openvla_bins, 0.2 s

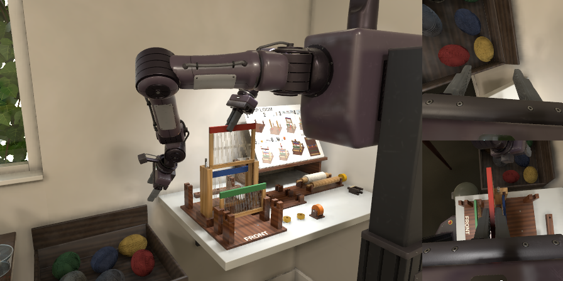R 62 -45 1071, -47 88 -8, -49 -18 85, 7. L -214 174 1096, -48 69 54, -15 -67 73, 70. Base. Camera 537, 0 -98 -21

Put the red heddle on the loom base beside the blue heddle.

129 145 131 128 128 128 1 128 128 128 128 128 128 162 128 128 128
